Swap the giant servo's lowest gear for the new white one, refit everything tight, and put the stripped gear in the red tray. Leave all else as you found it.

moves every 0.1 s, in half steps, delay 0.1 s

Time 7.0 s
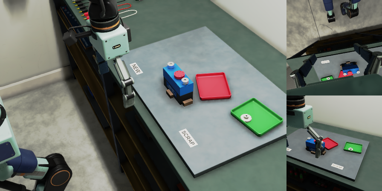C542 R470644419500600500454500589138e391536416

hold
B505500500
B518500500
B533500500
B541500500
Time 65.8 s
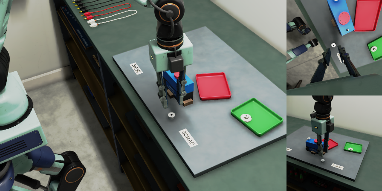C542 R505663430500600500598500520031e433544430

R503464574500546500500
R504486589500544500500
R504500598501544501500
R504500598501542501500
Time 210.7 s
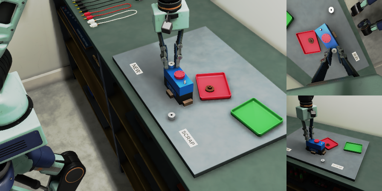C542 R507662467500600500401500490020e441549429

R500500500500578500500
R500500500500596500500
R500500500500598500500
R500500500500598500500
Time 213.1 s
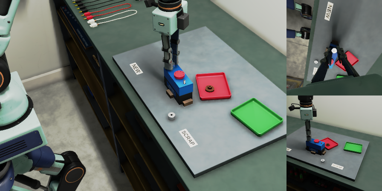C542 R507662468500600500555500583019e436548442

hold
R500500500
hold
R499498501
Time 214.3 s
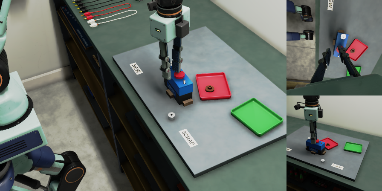C542 R506658450500600500571500571031e431545437

R497510409500528500500e499496470
R497524418499530501500
R497550443499530501500
R499568470500528500500
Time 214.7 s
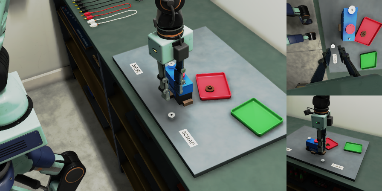C542 R505661431500600500585500553031e431544431

R499564487500520500500
R500544497499514499500
R500520500
hold
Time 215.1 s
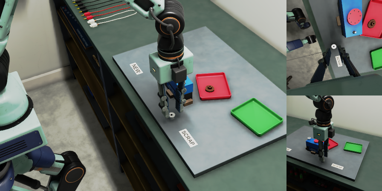C542 R505673429500600500591500541031e437547431

hold
hold
R501514501
R501526501
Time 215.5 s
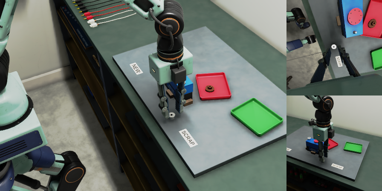C542 R505674429501600500591499541031e437547432

R500528500
R500520500
hold
hold
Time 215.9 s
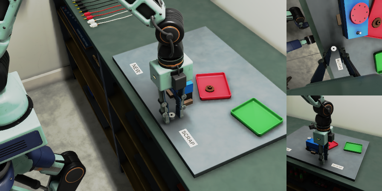C542 R505679429500600500591500541031e440549432

R499500501501500501484
hold
hold
hold
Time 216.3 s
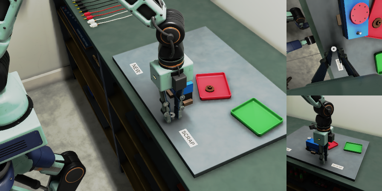C542 R505679429500600501591500541020e441549432

hold
R501500499499500499493
R501500499499500499504
hold
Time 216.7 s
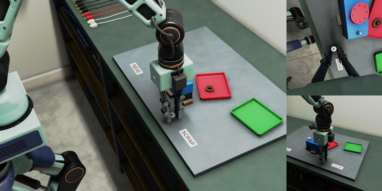C542 R505679429500600500591500541020e441549432

hold
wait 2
R499478501
R499452501
R501422501500502500500
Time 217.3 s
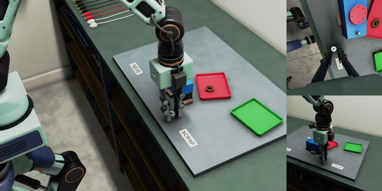C542 R505676429500600500591500541020e440548432

R504410504500506503500
R516418524500506503500
R531438548500504500500
R543468568500504500500
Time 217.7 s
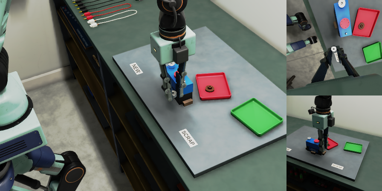C542 R507658432500600500593500538020e432544432

R543492571500504500500
R533508552500504500500
R520512528
hold
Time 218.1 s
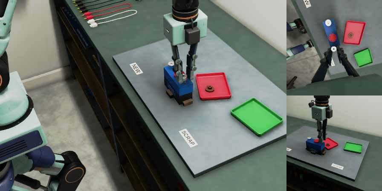C542 R515657445499600499594501535020e437547437

R500502503
hold
R500500500
hold
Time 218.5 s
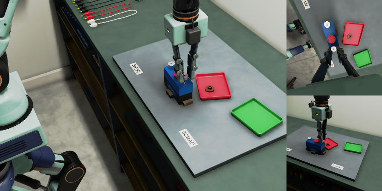C542 R516657446500600500594500535020e437548438

R500502500
R499504501
R499508501
R500510500
R500510500
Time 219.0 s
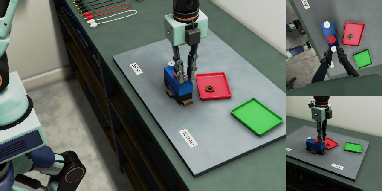C542 R516658446500600500594500535020e438548438

R500510500
R500510500
R500510500
R500506500
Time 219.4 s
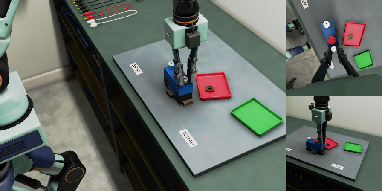C542 R516660446500600500594500535020e439549438

hold
hold
R499506499500542500500
R496506499500584500500
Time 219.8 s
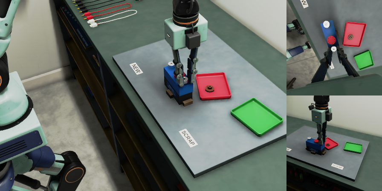C542 R516661446500600500595500532020e439549438

R494506500500598500500
R494506500500594500500
R496506501500570500500
R499506501499540501510
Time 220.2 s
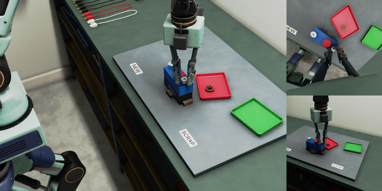C542 R514661446500600500594500465020e437549442

R499506501499518501507
hold
hold
R501498499500492500500
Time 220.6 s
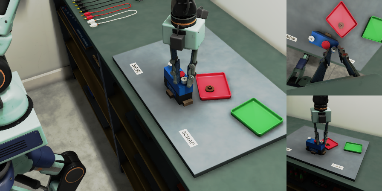C542 R514661446500600500589500454027e437549444

R504498499500452500500
R504498499500410500500
R507498499500390500500
R507498499500388500500e510500467
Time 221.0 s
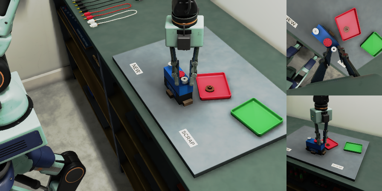C542 R515661446500600500600500497027e438549441

R507498501500386500500
R506498503501386499500
R506498506500388500500
R504498504500394500489
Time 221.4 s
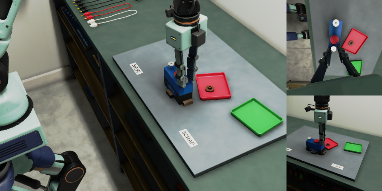C542 R516661446500600500568500573027e440549435

R501498504501432501500
hold
R500500500500498500500
R500500500500508500500
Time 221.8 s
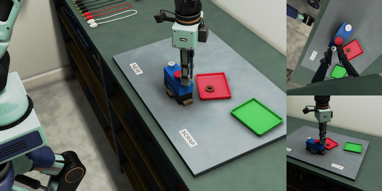C542 R517660447500600500533500594020e441549433

R499500499500546500494
R496500496500586500500
R496500496500604500500
R494502497500608500500
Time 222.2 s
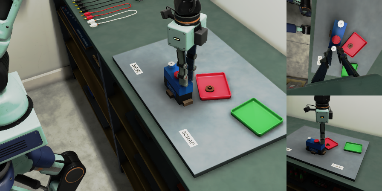C542 R516660446500600500570500572020e440549434

R493502499500606500500
R494502500500608500500
R493502501499608501500
R494502503499600501500
